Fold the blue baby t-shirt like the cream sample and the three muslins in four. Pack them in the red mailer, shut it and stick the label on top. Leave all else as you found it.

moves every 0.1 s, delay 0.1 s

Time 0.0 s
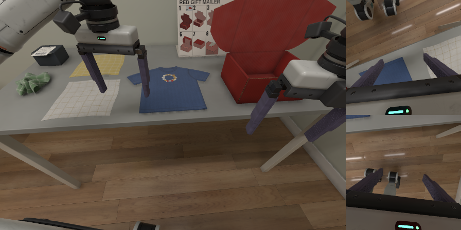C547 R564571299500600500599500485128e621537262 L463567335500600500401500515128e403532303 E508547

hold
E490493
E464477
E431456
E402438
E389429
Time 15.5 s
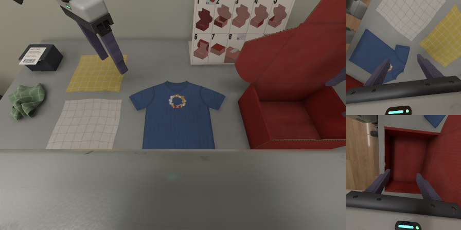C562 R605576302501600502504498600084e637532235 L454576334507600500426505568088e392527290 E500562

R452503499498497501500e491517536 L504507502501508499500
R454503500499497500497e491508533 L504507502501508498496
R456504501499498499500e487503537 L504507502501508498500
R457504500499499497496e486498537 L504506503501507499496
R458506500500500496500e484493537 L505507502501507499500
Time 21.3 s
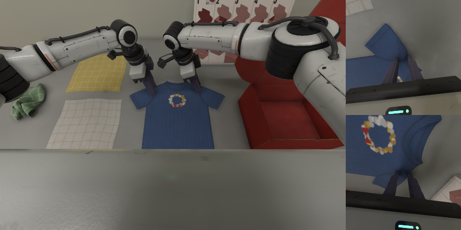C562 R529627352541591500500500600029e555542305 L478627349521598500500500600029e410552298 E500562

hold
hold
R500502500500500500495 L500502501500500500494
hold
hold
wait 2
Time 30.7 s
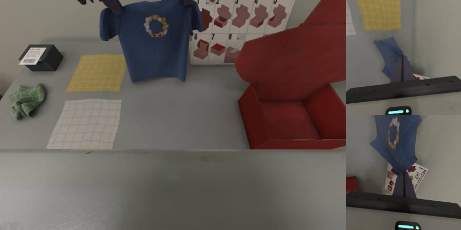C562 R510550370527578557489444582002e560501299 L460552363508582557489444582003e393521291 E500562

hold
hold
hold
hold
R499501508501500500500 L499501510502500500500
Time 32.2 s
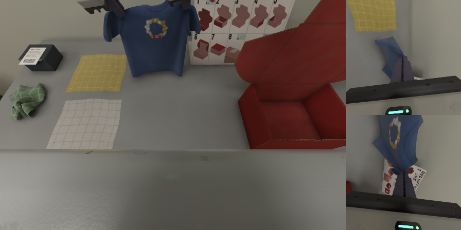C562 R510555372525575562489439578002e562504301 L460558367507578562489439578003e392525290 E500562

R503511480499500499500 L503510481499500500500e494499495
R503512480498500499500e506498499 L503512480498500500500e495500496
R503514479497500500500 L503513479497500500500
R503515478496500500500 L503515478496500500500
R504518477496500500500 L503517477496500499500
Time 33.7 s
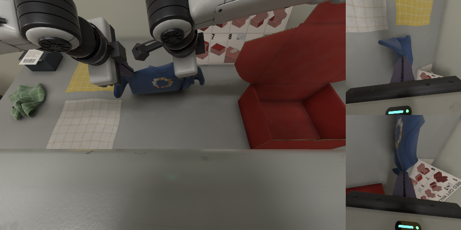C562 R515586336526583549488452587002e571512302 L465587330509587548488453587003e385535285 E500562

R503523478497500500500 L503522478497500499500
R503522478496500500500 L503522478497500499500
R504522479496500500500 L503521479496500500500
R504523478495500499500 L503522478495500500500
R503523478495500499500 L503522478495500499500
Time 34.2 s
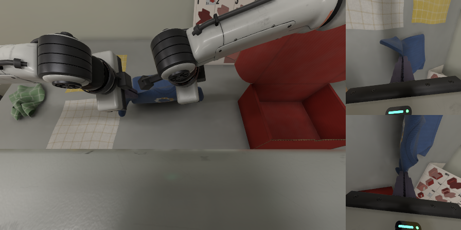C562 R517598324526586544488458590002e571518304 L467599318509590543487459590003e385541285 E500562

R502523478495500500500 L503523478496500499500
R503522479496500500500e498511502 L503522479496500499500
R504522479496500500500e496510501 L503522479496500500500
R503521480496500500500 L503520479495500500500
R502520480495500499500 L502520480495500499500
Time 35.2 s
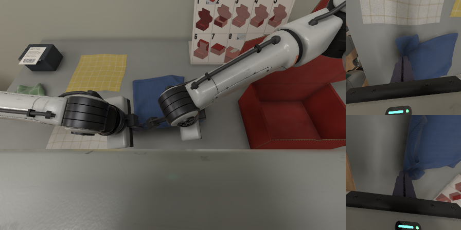C562 R520618303527591530487472595002e568531305 L470619297512595529487473595003e387552283 E500562

R502512484497500500500 L502511485497500499500
R502511485497500499500 L503510485497500499500
R502510486497500499500 L502510486497500500500
R502509486497500500500 L502509486497500500500
R502507488497499500500 L502507487497500500500
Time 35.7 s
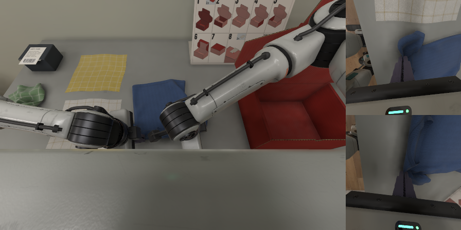C562 R521624295528592526487477596002e567535305 L471624290512596524487477596003e388556282 E500562

R501504493 L501503492
R500501497 L500501498499500500500
hold
hold
R501500497497500500514 L500500497498500499514
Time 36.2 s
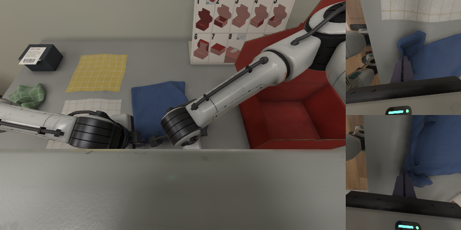C562 R521625293528593524486479597002e567536305 L471626287512597522487479597003e388557282 E500562

R501501494495500500528 L501501493496500499528
R501501492495500500500 L501501491494500499500
R502501492495500500540 L501501492494500499540
R502500492494500500537 L501500492495500500538
R501500491494500500516 L502500491495500500518
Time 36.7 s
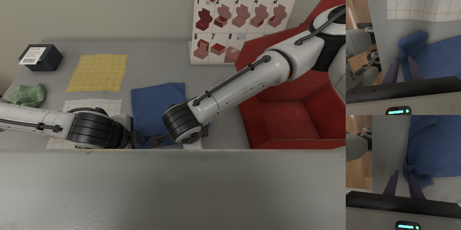C562 R522625289528595515486488598046e570537305 L472626283514598514486488598046e388557282 E500562

R501500490495500500500 L502500490494500499500
R501500489495500500500 L502500489493500499500
R501500488494500501500 L501500488494500499500
R501501487494500501500 L502500487494500499500
R501500488495500500505 L502500487493500499500
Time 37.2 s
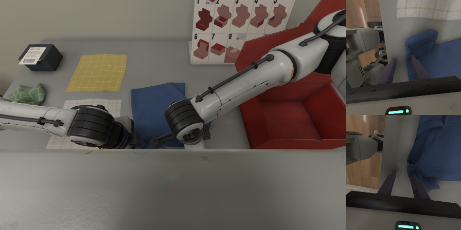C562 R523625283527596506486497599046e571538305 L472626278515599504486498599047e387557281 E500562

R501500489495500500504 L502500489493500499503
R502500491495500500500 L501500492494500499500
R502500493495500501500 L500500494494500499500
R502497497496500501500 L499498497495500500500
R503494498497501502500 L499495499496500501500
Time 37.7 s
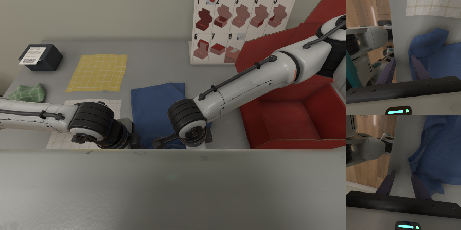C562 R524625278526596498486506599051e574540304 L473626273517598492486510598050e387557281 E500562

R503491499498501502500 L498491500497500501500
R504488500498500502500e510490498 L496488500497500501500
R504486500498500502500e511487498 L495486500497500501500
R505485500498501502500e514489497 L494485501497500501500
R507485501500504503500 L492485503499498503500e498487503
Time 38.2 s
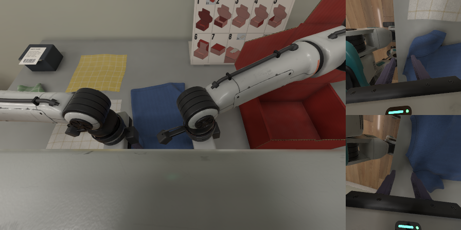C562 R525619278522597493486510599050e580536303 L471620273515598486486516598050e386554281 E500562

R509485502502507505500 L489485506502496504500
R511485505503508505500 L486484510504495504500
R512485508503508505500 L482484515504495504500
R514484511503509505500 L478483521503495505500
R517483512502509505500 L474483525503495505500
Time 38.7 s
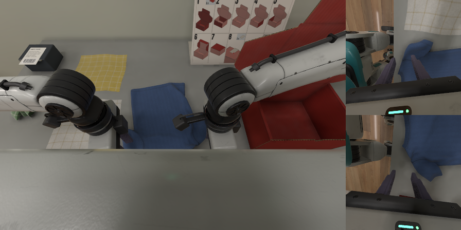C562 R532610281511599496501504600050e597529296 L462610280508599492476510597050e381545280 E500562

R519482515502508505500 L471482528504495505500
R520481516503508505500 L468481531504495504500
R521481518503509505500 L465480534503495504500
R520482517503508505500 L466481534503495505500
R513489511502505503500 L479488522
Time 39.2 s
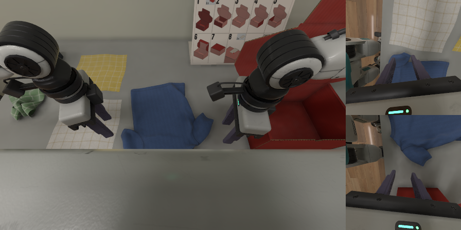C562 R543600290500600500516500599050e617525280 L445600297501600499467502594050e374537271 E500562

R505497504 L493496507
hold
L500501500501500500500
L500500500
hold
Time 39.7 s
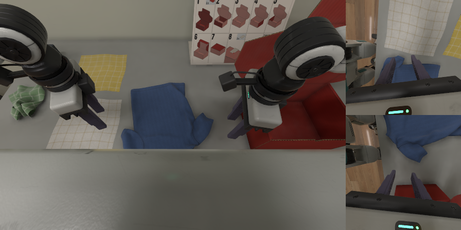C562 R544599291500600500518500598050e618525278 L443599299500600500466500594050e373537270 E500562

R500500500500501500503 L501500502500499500503
R498502503500505500500 L505501514500495500500
R497504505500509500497 L508501526501491500496
R497506506499511500500 L511501531501489500500
R497506506500511500492 L512501531501488500491e515498520
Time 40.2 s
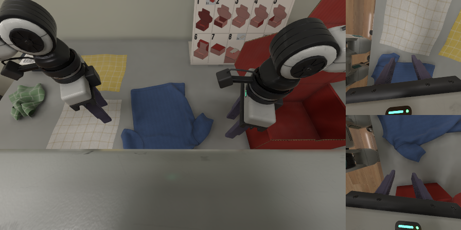C562 R543600293500600500529500596053e617526280 L446599308500600500456500590053e378537276 E500562

R497506507500511500500 L513502530502488500500
R497506507500511500500 L514503529502489500489
R497506506500512500500 L516504527501489499500
R497507506500512500497 L517503526501488499500
R497507507500511500507 L518503526502488500500
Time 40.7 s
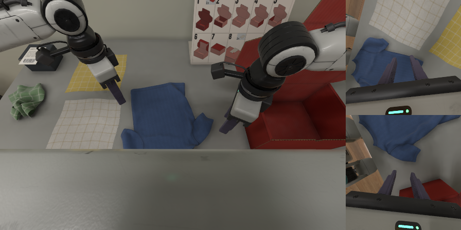C562 R542603296500600500547500588042e615527282 L453600322501600502439499579042e385537285 E500562

R496507507500511500500e495500505 L519504525502489500496
R496507506501511500500 L519505523502489500500
R497506507501512500497 L519505522502489499500
R497507507500512500507 L520505521502489499500
R497508507500511501500 L521505519501488500496
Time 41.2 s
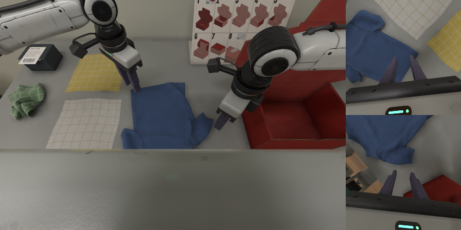C562 R540607300500600500565500576042e613528285 L463602335500600504423497564038e397539294 E500562

R497508507500512501500 L522506518501488500500
R497508507500513500500 L524506518502487499500
R496508507500514500500 L525508517502487498500e524501510
R496508507500514500496 L527509517502487498500
R497509507500513500500 L529510516502487499500
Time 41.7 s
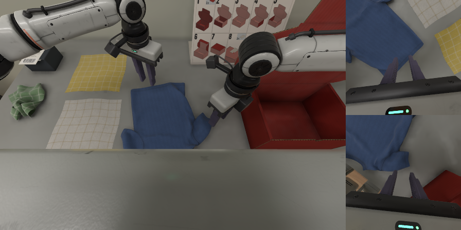C562 R538612304500600500582500558039e610531287 L476607344500600506410498544034e411541301 E500562

R497509507500513500495 L530512514502487499496
R497509508501514500505 L531513514502487499500
R497509508501514500500 L533514513502487499495
R497510508500513500500 L534515513502487499505
R497510507500513500500 L535515512502487498500
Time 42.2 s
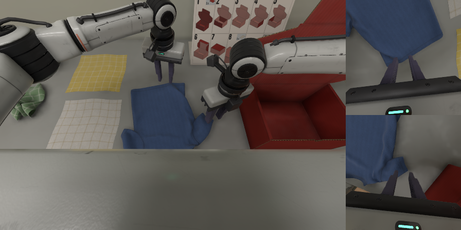C562 R536618308500600500595500533034e607535289 L495615353500600508402498517029e434545305 E500562

R496510507500514500500 L536516510502487498500
R497509507500513500503 L535515508502487499500
R498506505500508500500 L522509505502492499500
R499502502501502500494
L500500501501500500503
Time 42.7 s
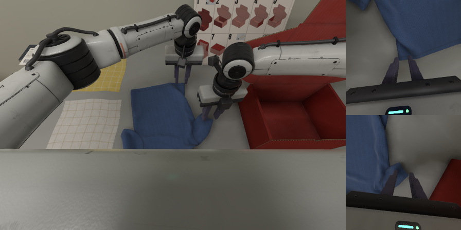C562 R535621311500600500599500515037e605537291 L509621356500599510400500500029e449548304 E500562

hold
R501500500500500501504
hold
L499499500500500499503
L499499500500500499503
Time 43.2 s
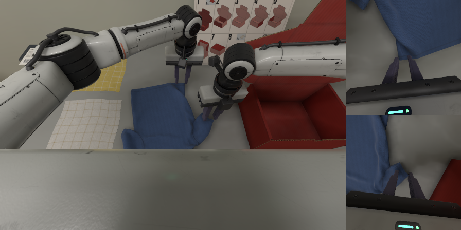C562 R535621311500600500599500516031e606537290 L509621356500599511400500500029e449548304 E500562

L500500500500500500503
L501500500500500500503
L500500500500500500496
hold
hold
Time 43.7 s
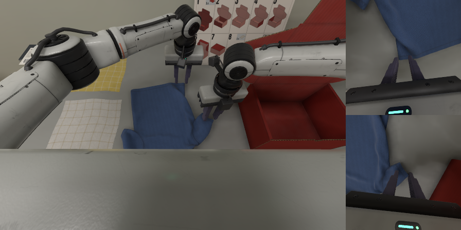C562 R535621311500600500599500516031e606537290 L509620356500599511400500500032e449548304 E500562

hold
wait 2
R500505498500502500500 L500506500
R500511497500503500504e498503501 L500512500
R499513496500504500500e497503502 L501514500e503503499
R499510497500504500500 L501512500
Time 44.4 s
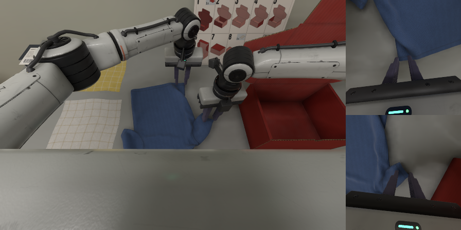C562 R535624310500600500599500513031e605538291 L509623356500599511400500500028e449549304 E500562

R500508497500504500500 L500508500
R501507498500504500496 L500507499
R500505500500502500497 L500505500
R500504500 L500504500
R500503500 L500503500
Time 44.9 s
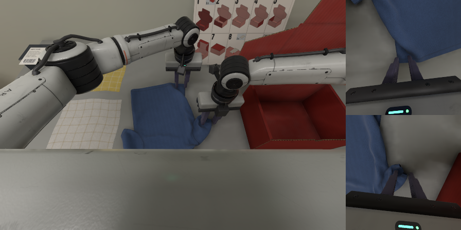C562 R535628309500600500600500507032e605540291 L509628356500599511400500500028e450551303 E500562

hold
R500503500500500500493 L500502500500500500493
hold
hold
R500502500500500499504
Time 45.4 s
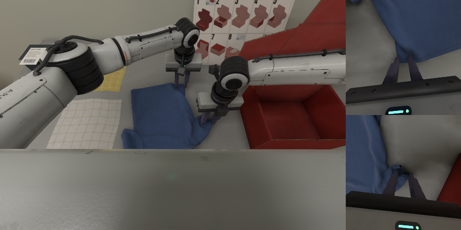C562 R534628309499600500600501507027e605540291 L509628356500599511400500500021e450551303 E500562

hold
hold
hold
R501503500500500500494 L500502500500500500496
hold
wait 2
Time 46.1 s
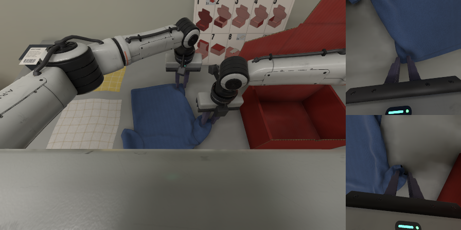C562 R534628309500600501600500507026e605540291 L509628356500599511400500500021e450551303 E500562

hold
hold
R502502500499500499495 L500502500499500500495
hold
hold
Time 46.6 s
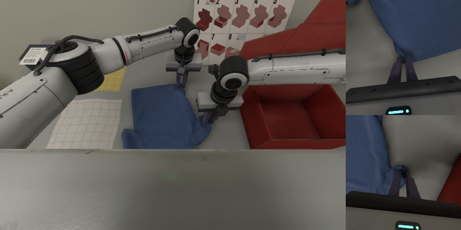C562 R534628309500600500600500507016e604540291 L509628356500599510400500500013e451551303 E500562

hold
R501503500500500500494 L500502500500500500496
hold
hold
hold
R501502499500500499497 L500502500500500500497
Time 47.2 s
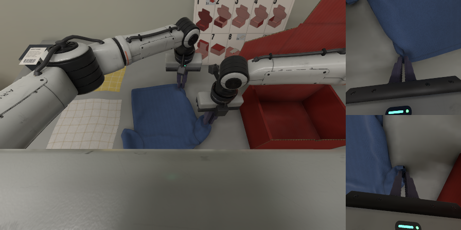C562 R534628310499600500600501507010e605540291 L509628356500599510400500500008e451551303 E500562

R501502499500500499497
L500502500500500500505
R501503500500500500500
L500502500500500500495
hold
hold
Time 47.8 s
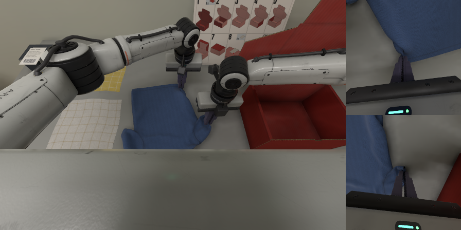C562 R534628310500600500600500507006e605540291 L509628356500599511400500500005e451551303 E500562

hold
hold
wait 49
R504501498500497500500 L500501501500498500500
R506499496500495500500 L501500502500496500500
R507497496500494499500 L502498503500495500500
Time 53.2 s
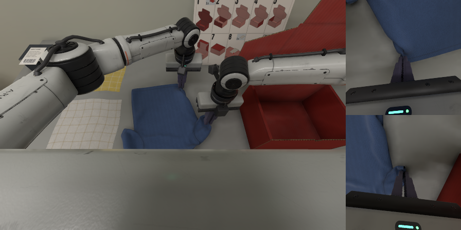C562 R535628309499600500600501509006e606540290 L509628356499599510400500498002e451551303 E500562

R506496496500494499500 L502497503500495500500
R505496496500494500500 L502497503500495500500
R506496497500494500500 L502498503500494500500
R506496497500494500500 L502498502500495500500
R505496496500494500500 L502497502500495500500
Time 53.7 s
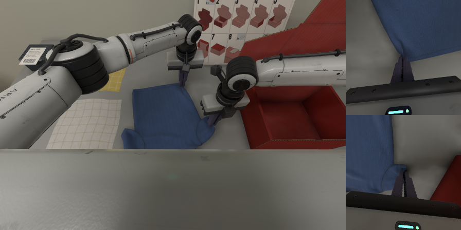C562 R538626307500600500598500519005e608539288 L510627357499599510401500489002e454550303 E500562

R505496496500494500500 L502497503501495500500
R505496496499494500500 L501498503501495500500
R503497498 L501499501500497500500
R501499500
L500500500
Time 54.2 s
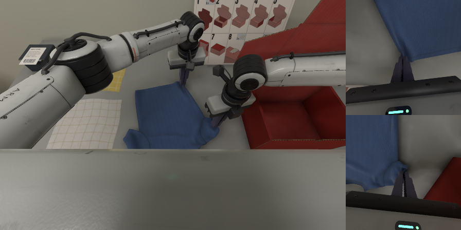C562 R540624305500600500596500529005e611537286 L511625358498599510402500481002e456549302 E500562

hold
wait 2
R500496499501500499500 L500499500500500499500
R499493499501500498500 L500498500500500497500
R498490500500500497500 L499497500500500496500
R497490499500500496500 L498497500500500496500
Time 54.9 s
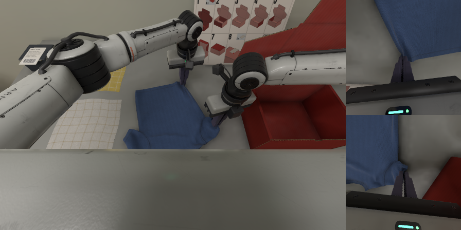C562 R540622305502600501596498529005e610537287 L511625358500599510402502482002e455549303 E500562

R495489499501500496500 L499496500501500496500
R492488499501500497500 L498496500501500495500
R490488498500500496500 L497496499500500495500
R487488497500500496500 L496496499500500495500
R484489497501499496500e478491515 L496496499500500495500
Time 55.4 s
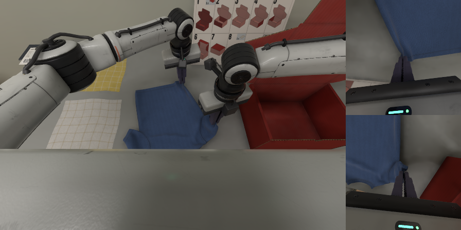C562 R536615304509600502595491529005e604534291 L510622358509599511402511482002e446550304 E500562

R482490497501499495500e474491516 L495496499500500494500
R479491496501500495500 L494497499500501494500
R477493496501500496500 L494498498500501494500
R476495496501500496500 L493499497500500494500
R474497496501500495500 L493498498500500493500
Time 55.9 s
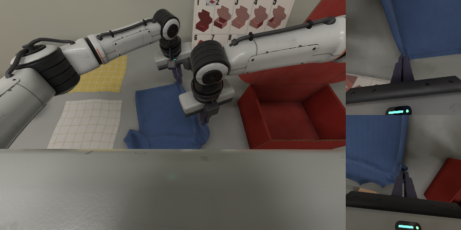C562 R525612302517598504594483529005e589531300 L507622357519597511404521483002e436553303 E500562

R474499495501500495500 L493499499500500493500
R474502495501500496500 L492500498500500494500
R475504496501500496500 L493501498501501494500
R477506496501500495500e464501505 L494501498501501494500
R479509496501500496500e466502502 L494502498500500494500
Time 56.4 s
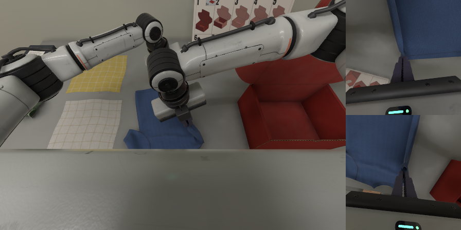C562 R511612300526596505592473529005e569532305 L502621357531594512407532484002e424556301 E500562

R481510496501500496500 L494503499500500494500e484504496
R484511497501499496500 L495503499500500494500
R486511498501499496500 L496503499500501495500
R489512498501500497500 L497504499500501495500
R491512499501500497500 L498504500501500495500
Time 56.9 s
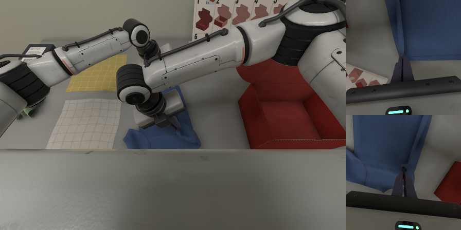C562 R502617298534594507589465529005e552534305 L500622356540591512411542484002e417558298 E500562

R494511499500500497500 L498504500501500495500
R496511499500500497500 L499504499500500496500
R498510500501500498500 L499503500500500497500
R498508500501500498500 L500502500500500497500
R499505500
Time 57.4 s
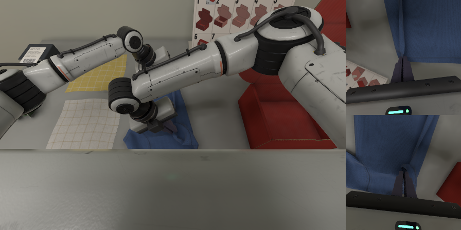C562 R499622298539592508587460528005e544538304 L499624356547587513414549485002e413561296 E500562

L500501500500500499500
hold
hold
R498500500499500504505 L498500500499500505515
R496500499499500508516 L497500500498500510516
